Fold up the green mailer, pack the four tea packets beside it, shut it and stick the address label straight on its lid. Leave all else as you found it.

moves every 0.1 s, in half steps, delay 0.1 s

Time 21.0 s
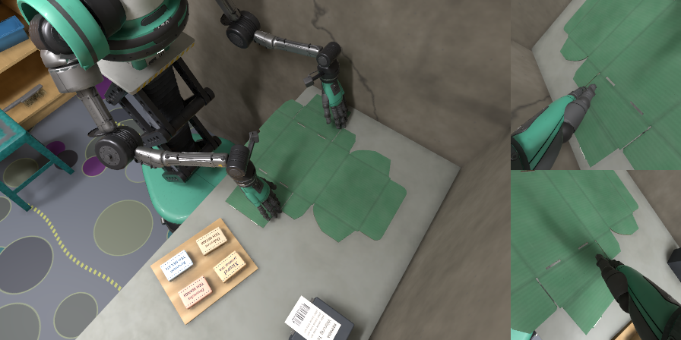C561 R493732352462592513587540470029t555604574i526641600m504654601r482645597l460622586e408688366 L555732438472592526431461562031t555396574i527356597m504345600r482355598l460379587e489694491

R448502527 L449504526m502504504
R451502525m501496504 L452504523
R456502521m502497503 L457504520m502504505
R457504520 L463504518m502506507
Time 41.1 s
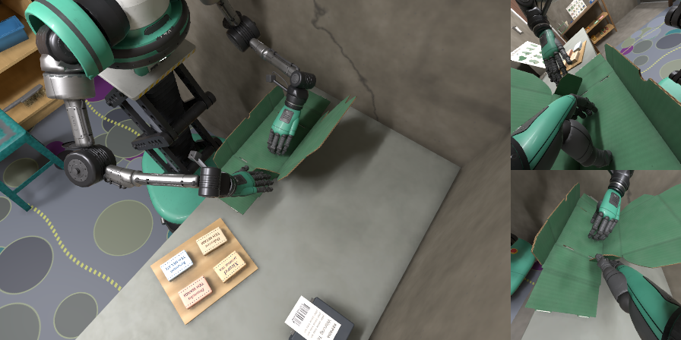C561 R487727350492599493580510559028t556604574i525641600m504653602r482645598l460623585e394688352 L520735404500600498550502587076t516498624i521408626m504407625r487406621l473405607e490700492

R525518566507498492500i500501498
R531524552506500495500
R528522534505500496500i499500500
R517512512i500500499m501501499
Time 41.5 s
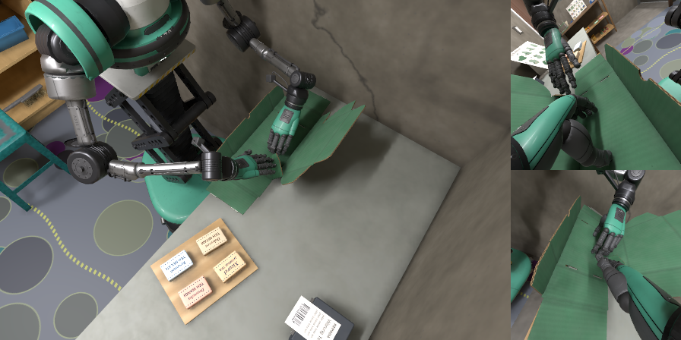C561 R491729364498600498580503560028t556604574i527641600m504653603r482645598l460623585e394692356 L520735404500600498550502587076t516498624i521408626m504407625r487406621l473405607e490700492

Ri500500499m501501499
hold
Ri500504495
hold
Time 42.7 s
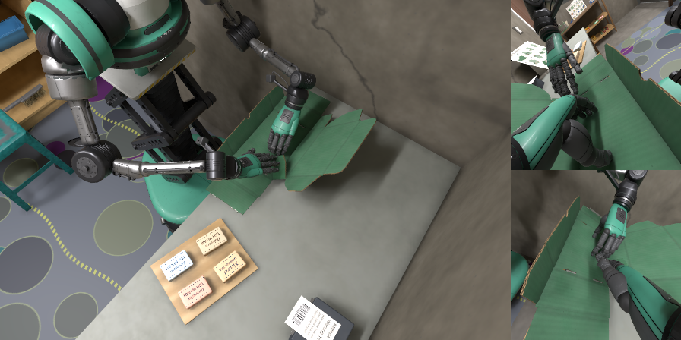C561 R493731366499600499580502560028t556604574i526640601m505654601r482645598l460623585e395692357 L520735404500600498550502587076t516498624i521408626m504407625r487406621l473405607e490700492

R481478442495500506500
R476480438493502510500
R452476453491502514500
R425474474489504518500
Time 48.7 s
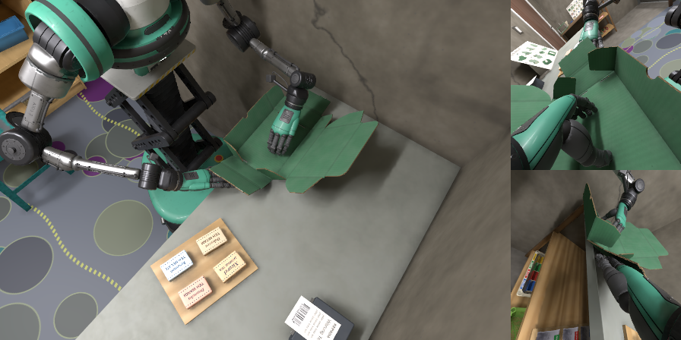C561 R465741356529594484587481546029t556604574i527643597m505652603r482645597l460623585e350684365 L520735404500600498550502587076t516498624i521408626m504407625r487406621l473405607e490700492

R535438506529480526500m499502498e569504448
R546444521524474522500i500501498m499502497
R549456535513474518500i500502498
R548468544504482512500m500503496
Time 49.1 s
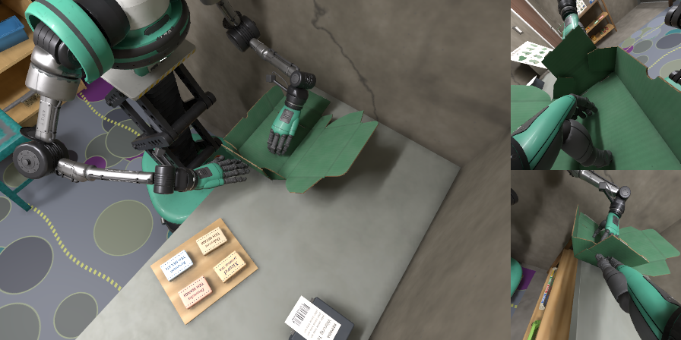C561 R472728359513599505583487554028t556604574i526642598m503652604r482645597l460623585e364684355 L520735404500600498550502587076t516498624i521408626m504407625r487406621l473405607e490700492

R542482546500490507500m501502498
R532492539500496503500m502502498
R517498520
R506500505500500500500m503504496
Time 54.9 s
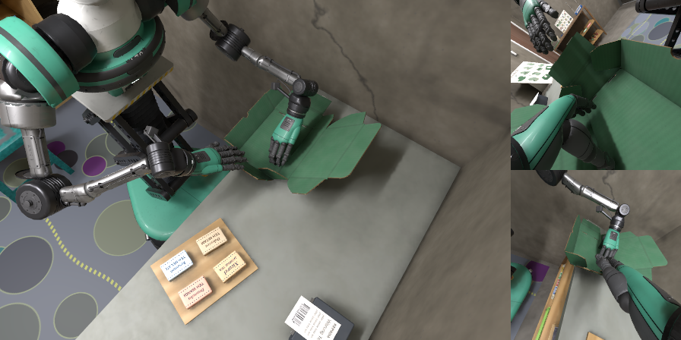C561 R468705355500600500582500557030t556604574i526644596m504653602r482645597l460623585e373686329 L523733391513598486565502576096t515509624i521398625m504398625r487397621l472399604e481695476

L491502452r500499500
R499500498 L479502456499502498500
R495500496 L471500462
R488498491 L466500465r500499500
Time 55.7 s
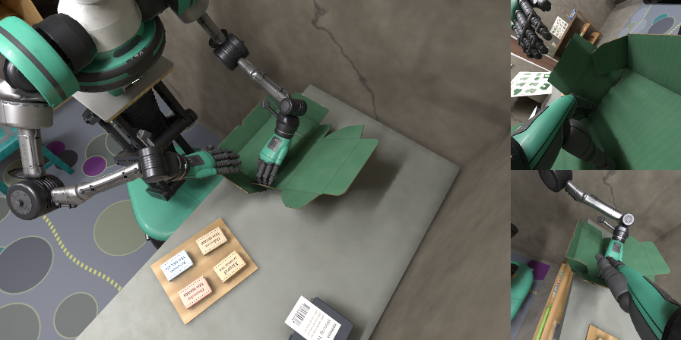C561 R464704351500600500582500557030t556604574i526644596m504653601r482645597l460623585e369684328 L513733373516597483569502572096t515510624i521397625m504397625r487397622l472397603e480696465

R456496465 L465500467
R455496464 L465500467499502498500
R455494464 L465500467
R459496469 L465500467500502500500
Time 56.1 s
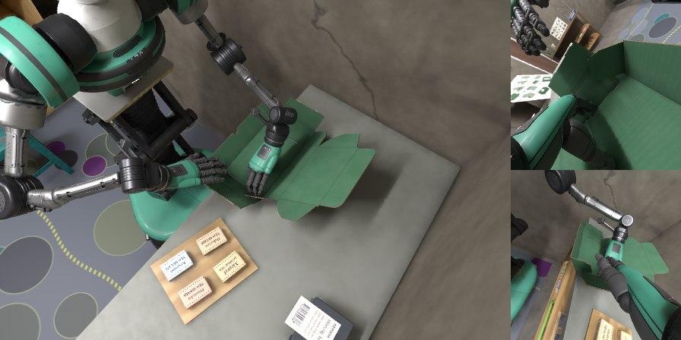C561 R454703344500600500582500557030t556604574i526644596m504653601r482645597l460623585e358680326 L505733366516597483570501571096t515510624i521398625m504397625r487396622l472397603e478697461

R464498472e464486502 L463500465i500498499
R473498478e474490502 L465500471r500501500
R481498484 L469500479501500502500e501498492
R488498491 L478494501504494505500t500497501m500501500r500502500l500502501e509496508
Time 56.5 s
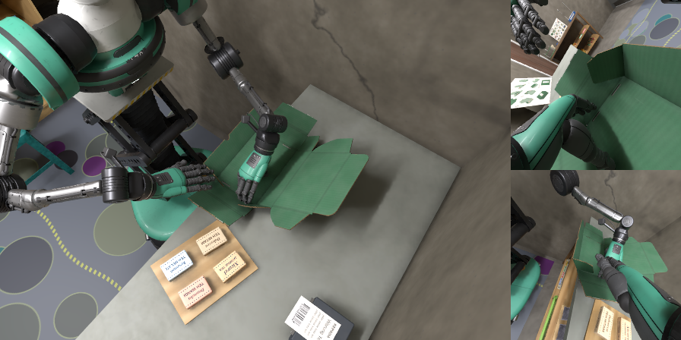C561 R447702338500600500582500557030t556604574i526644596m504653601r482645597l460623585e349676326 L498733359515597483570502571096t515510624i521401626m504397625r488396622l472397603e476698457

L490484533507488510500t500492502i500498500m500502500
R505498504 L495478554511484514500t500484503i500503501m500504501r500504500l500503501
R518494511500498500500 L499474561512482516500t500474503i500509502m500507501r500503500
R534488519502494499500 L500474560512480516500t500501499i500501499m500504500r500504500l500499500
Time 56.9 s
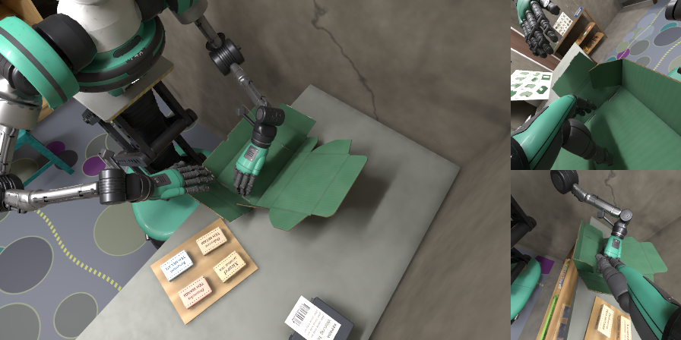C561 R447702338500600500582500557030t556604574i526644596m504653601r482645597l460623585e348675326 L495729367509599490564502577083t515499626i521401626m504400626r488399622l472400605e476698462

R551482527503492498500 L502472559512482513500i500498498l500501501
R564480535504490495500 L506460558511484512500i500497498m500500499r500502500l500502501
R571478541504490495500 L513442560509488508500t500502500i500499500m500502500
R575478546502488496500 L525430566506490505500t500491501i500504501m500504500r500501500
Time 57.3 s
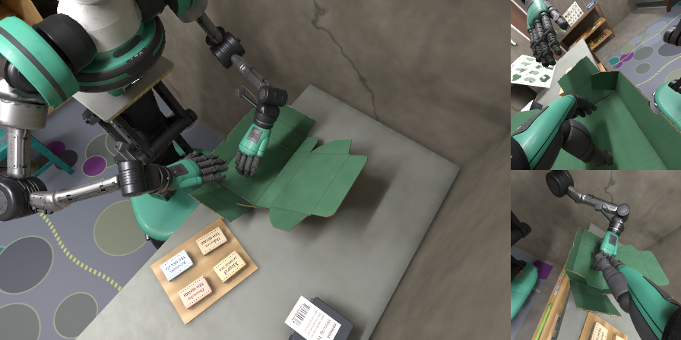C561 R459698344502600502578497562030t556604574i526644596m504653601r482645597l460623585e361680325 L496722380500600498553501585084t515502625i521403625m504403625r488402622l472402606e476698470

R575482549502488496500 L536424573504492502500t500499500i500502500m500501500
R571494554500490497500 L549442581503492500500t500496500i500504500m500501500e517484542
R563512560500490500500 L563474590503490500500t500507498i500498499m500498500e507488552
R557526565498490501500 L572498596503488500500t500505499m500498500e502486559
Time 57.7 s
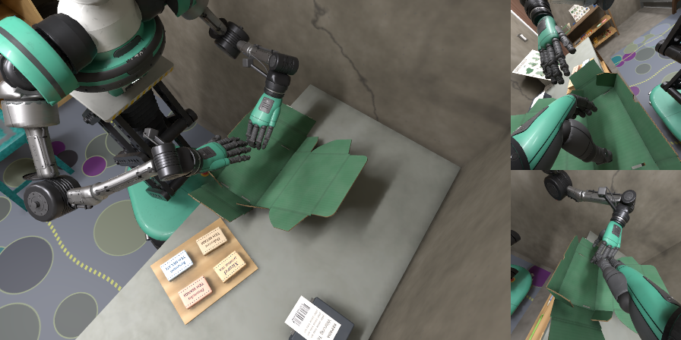C561 R474696355503600504573495569030t556604574i526644596m504653601r482645597l460623585e380683327 L505709397499600500547500588076t515497626i521406626m504405625r488403622l472402605e480695479

R552534566496492501500 L575506596502488499500e499484558
R547542562496494501500 L576506593505490496500e505480549
R539550555 L578504589514490495500e515474539
R533550543500500500500 L580502585521488492500
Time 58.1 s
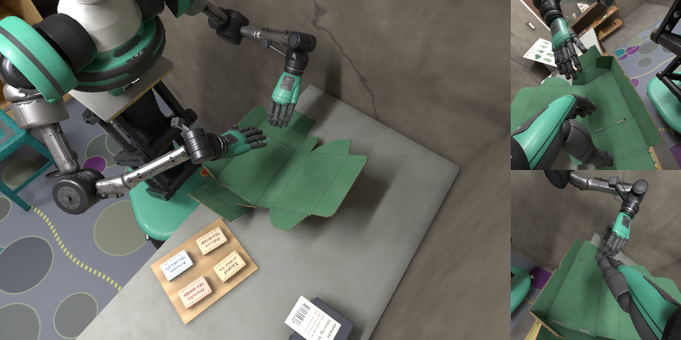C561 R485705369501600501569498573030t556604574i526644596m504653601r482645597l460623585e393685332 L521710417501600503539497592084t515503625i521403625m504404625r488403622l472402605e480692491

R524542532500500500500 L581500584526488491500e535450543
R514528519 L572500576524490492500e536448541
R506512511 L559500561520492493500
R501502502 L537500539512494493500
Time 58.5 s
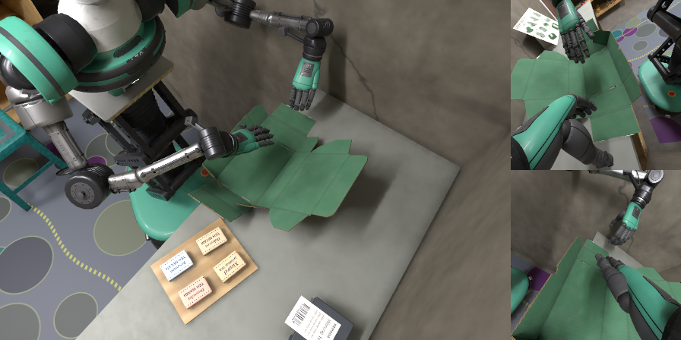C561 R490713375500600501569499573030t556604574i526644596m504653601r482645597l460623585e398688337 L538710435505598520531480593084t515503625i521403625m504404625r488403622l472402605e487683499

L515500516
hold
hold
hold
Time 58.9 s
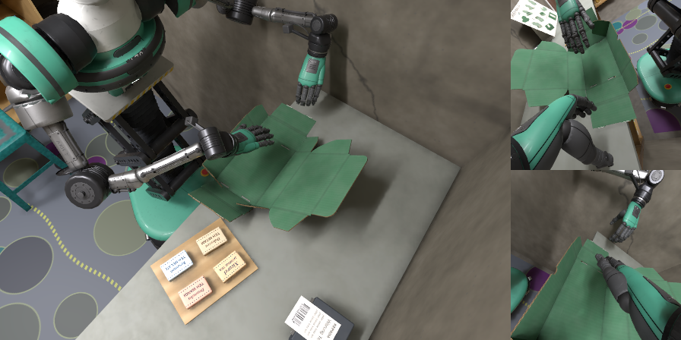C561 R490713375501600501569499573030t556604574i526644596m504653601r482645597l460623585e398688338 L541710439507597524529475593084t515503625i521403625m504404625r488403622l472402605e488680501

hold
hold
R496498501
R494496502
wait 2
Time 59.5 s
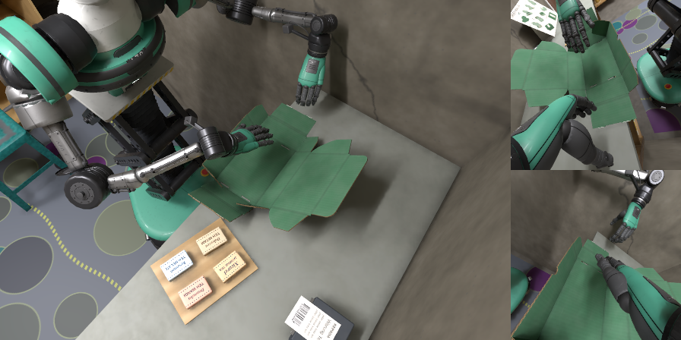C561 R489712375501600501569498573030t556604574i526644596m504653601r482645597l460623585e397688337 L541710439507597524529475593084t515503625i521403625m504404625r488403622l472402605e488680501

R500500500
Rt504497501i500497503m500500501
Rt520478513i498489512m500493508r501497503l500499501
Rt520449532i496479519m500480516r502488511l502496505
Rt497421545i495470522m499466519r504478518l506491510
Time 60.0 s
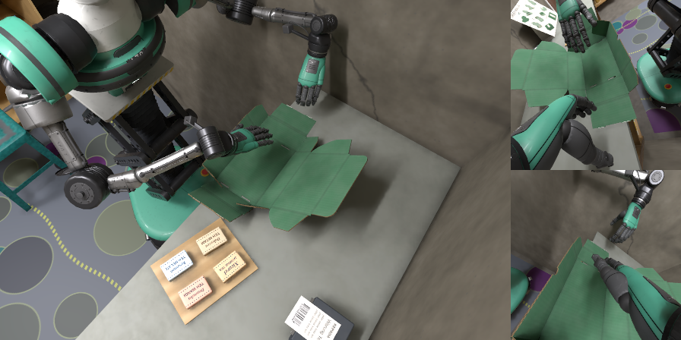C561 R489712375501600501569499573035t567594581i526638603m504650606r483644599l460623585e397688337 L541710439507597524529475593084t515503625i521403625m504404625r488403622l472402605e488680501

Rt452409539i497477515m500464515r504475517l510485514
Rt445433522i498482509m500473508r503474514l509488511
Rt455459504i499491504m500485504l505493505
Rt480482496r501490504l502496503
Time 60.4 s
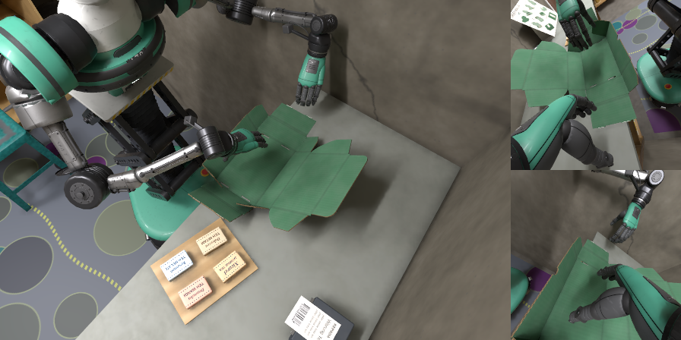C561 R489712375501600501569499573095t529500626i521609623m504610624r487614619l470609599e397688337 L541710439507597524529475593084t515503625i521403625m504404625r488403622l472402605e488680501

Rt491491498i500498501l501497502
Rt496496499 Lt501499500
Rr500499500l501500500 Lt520488502i501491498m500495500r500499500
Lt548462493i503476491m500483499r499490498l499497499
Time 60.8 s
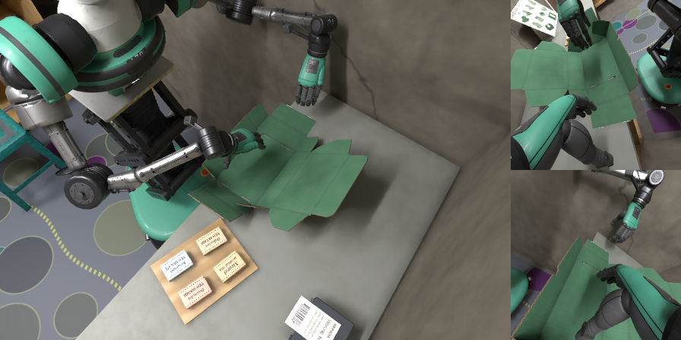C561 R489712375501600501569499573096t516487623i521606624m504606626r488607622l472603603e397688337 L541710439507597524529475593084t516502625i521403625m504404625r488403622l472402605e488680501

Lt557435476i504465482m500463491r498475493l496491495
Lt535419457i504467479m501456483r496466487l492484490
Lt496425454i503479484m501465482r496465480l490480483
Li502490491m500481487l492484486
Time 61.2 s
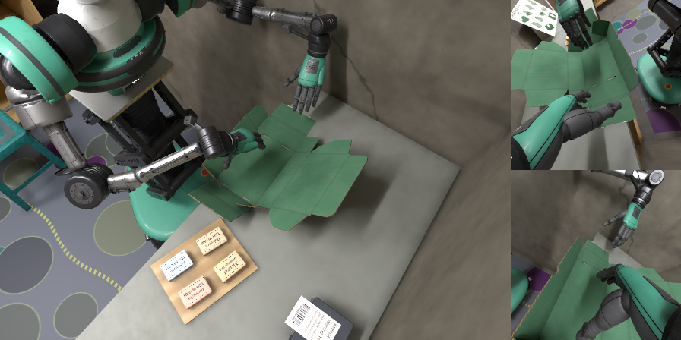C561 R489712375501600501569499573096t515488623i521606624m504606626r488607622l472604602e397688337 L541710439507597524529475593051t577430596i525366606m504362614r485373613l467392600e488680501

Lt483479487i501494493m500490491r498488489
Lt491494497i501495495r499495494l498496496
Lt496498500l499498497
Ll500498497e495516484
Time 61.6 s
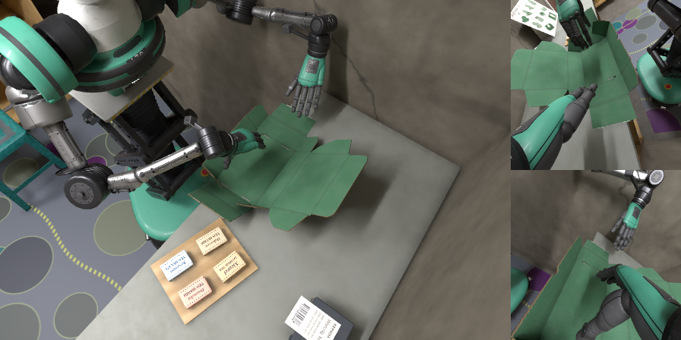C561 R489712375501600501569499573096t515488623i521606624m504606626r488607622l472604602e397688337 L541710439507597524529475593030t557397574i527357597m504347603r482356598l460379588e488680501

Li500500499e490530467
Lt501500500i500499498e487534460
Le491524469
Lt499500500i500499498
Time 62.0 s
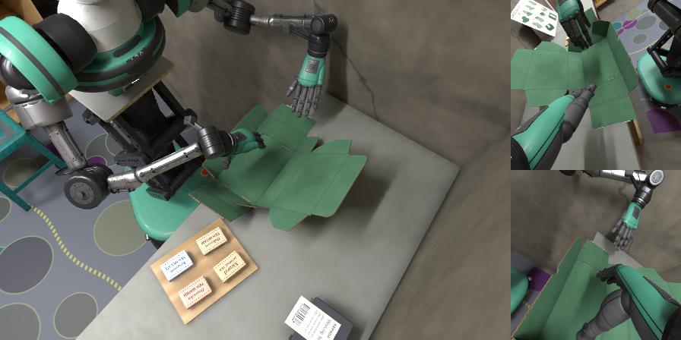C561 R489712375501600501569499573096t515488623i521606624m504606626r488607622l472604602e397688337 L541710439507597523529476593029t556396574i527358599m504347602r482355597l461380589e486685496

Lt497499500
hold
Lt496499500
Lt501500500
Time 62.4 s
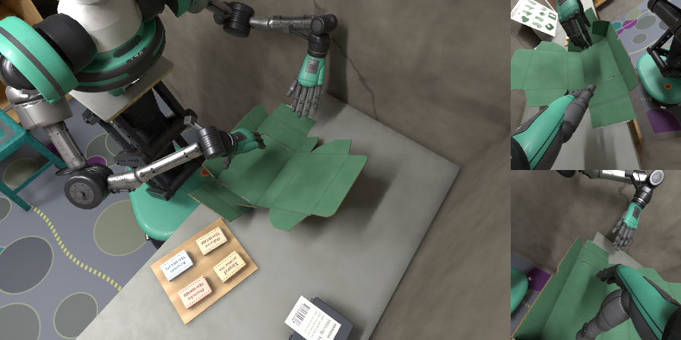C561 R489712375501600501569499573096t515488623i521606624m504606626r488607622l472604602e397688337 L541710439507597524529475593027t554395574i526359600m504347602r482355597l461380589e486687494

R502504499t500503501i500499500r500498500l500499501 L502504499503494500500
R505510494t500508502i500497501m500498500 L500516497504478499500e496494515
R508516491500498500500t500503501i500497501m500497500r500497500l500498501 L501532494507462500500e490500517
R508520491 L502542493509450498500
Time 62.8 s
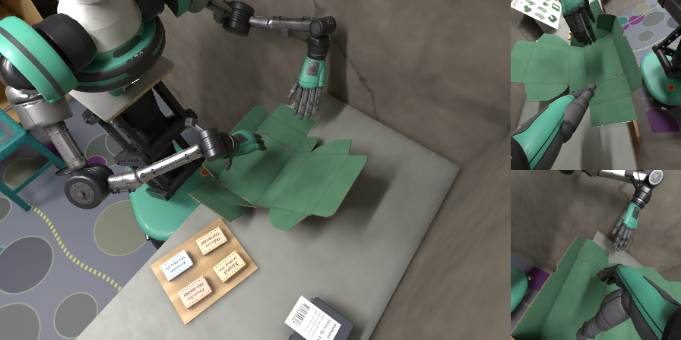C561 R490714375501600501568499573096t515493624i521604625m504605626r488605622l472603603e397688338 L541713438504596527518473594028t556396574i526359600m504347602r482355597l461380589e486686495

R508520491500498500500t500499500i500497501m500497500r500497500l500499501 L504550492509446498500
R509520488t500504501m500501500l500499501 L502556493509450498500
R507518490500498500500t500501500i500499500m500499500r500499500l500502499 L501558494507464500500
R508520491t500503501i500498500r500497500l500498501 L498556494503482498500
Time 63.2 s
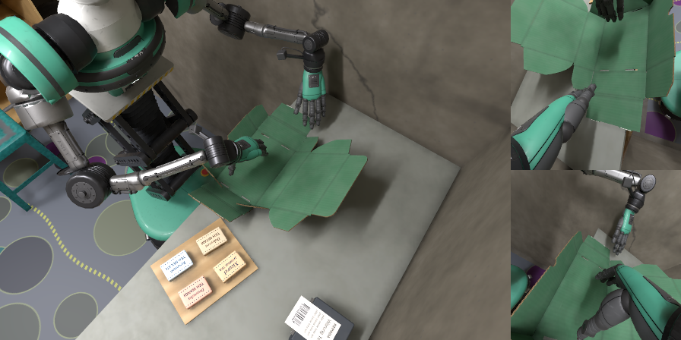C561 R492718372500600501567499574094t515494625i521601626m504603626r488602622l472602604e398688338 L541724437493594533483466592028t556396574i526359600m504347602r482355597l461380589e482689495

R508518491499498498500t500510502i500495501m500496500r500496500l500496502 L493544490
R508518491t500502500i500498500m500497500l500497501 L488524484500500500500
R508518491500498500500t500501499i500497500m500496500r500496500l500498501 L483508478
R509520488m500496500 L481500474
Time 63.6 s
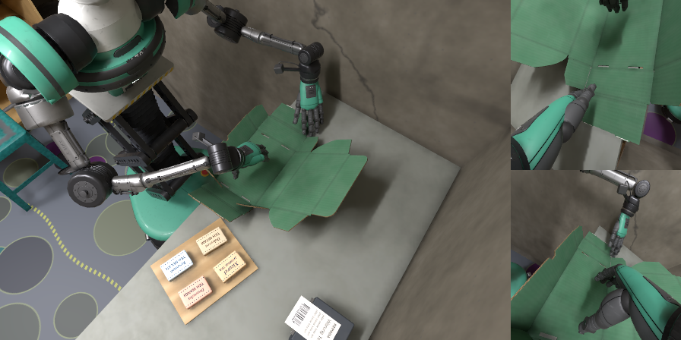C561 R494722370501600501566499575085t515499626i521597626m504600626r488598622l472598605e399688339 L539732435491594534478465591028t556396574i526359600m504347602r482355597l461380589e479692494

R509520488500498500500t500501499i500498499m500496500r500496500l500497502 L481500474
R508518491t500503500i500497500m500496500l500499500 L482500476
R507514492500498500500t500506501i500499500m500499500l500497501 L481500474
Rt500501500m500499500l500501499 L481498474m501499499
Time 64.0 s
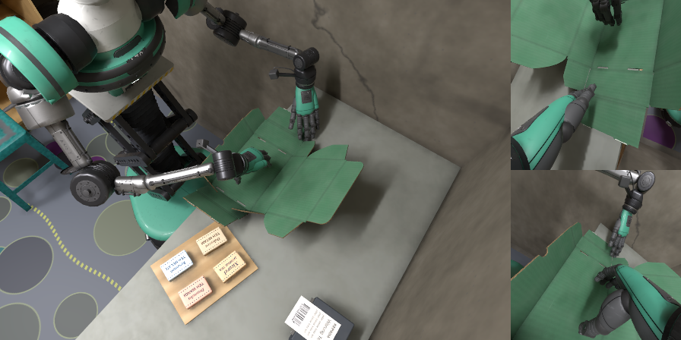C561 R496727368500600501565499576080t515499625i521594626m504595626r488594622l472597606e400688339 L535732429492594534478465591028t556396574i526359600m504347602r482355597l461380589e478693492

R500502500t500505500i500498500m500499500l500499501 L484498479
R500504500t500513501i500492501m500496500
R500516500t501522500i500488501m500494500 L497498500
R500536500t500495500i500502500m500499500 L502494506
